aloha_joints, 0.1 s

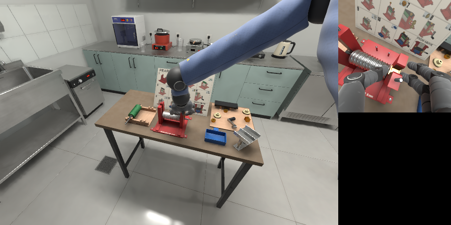R joints 119 16 -126 118 -65 -23 -90, 788 -59 126, 58 -10 -81, 8 -98 18, 37, tips 0 -27 175, 15 42 178, -15 23 175. Torso joints 683. Base. Head 2 39. Camera 142 -1 649, 77 3 -63, 4 -100 0
[2.071, 0.287, -2.207, 2.068, -1.126, -0.402, -1.571, 0.24, 0.000, -0.027, 0.175, 0.015, 0.042, 0.178, -0.015, 0.023, 0.175, 0.683, 0.000, 0.000, 0.000, 0.036, 0.680]

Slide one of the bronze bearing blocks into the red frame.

[2.087, 0.287, -2.198, 2.086, -1.140, -0.391, -1.554, 0.24, 0.000, -0.029, 0.175, 0.015, 0.035, 0.178, -0.015, 0.022, 0.175, 0.683, 0.000, 0.000, 0.000, 0.035, 0.680]
